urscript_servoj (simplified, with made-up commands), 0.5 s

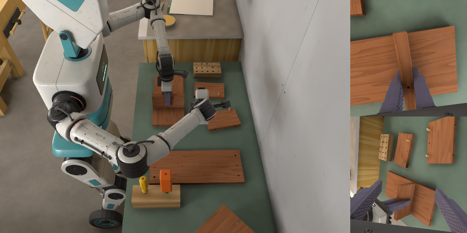R joints 99 40 -101 86 -46 55 -147, 525 -38 227, 1 72 -70, 0 -70 -72, 108. L joints 96 34 -111 114 -93 72 79, 388 122 62, 1 0 -100, -1 -100 0, 18. Torso joints 369. Base. Camera 420 -864 1180, 0 62 -78, 100 -1 -1
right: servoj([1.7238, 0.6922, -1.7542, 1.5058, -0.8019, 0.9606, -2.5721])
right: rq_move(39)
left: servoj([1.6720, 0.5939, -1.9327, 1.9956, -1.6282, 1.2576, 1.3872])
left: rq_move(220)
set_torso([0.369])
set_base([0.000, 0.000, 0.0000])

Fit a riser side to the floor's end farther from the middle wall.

right: servoj([1.7201, 0.6937, -1.7547, 1.5090, -0.8084, 0.9517, -2.5765])
right: rq_move(1)
left: servoj([1.6725, 0.5946, -1.9321, 1.9986, -1.6279, 1.2583, 1.3888])
left: rq_move(192)
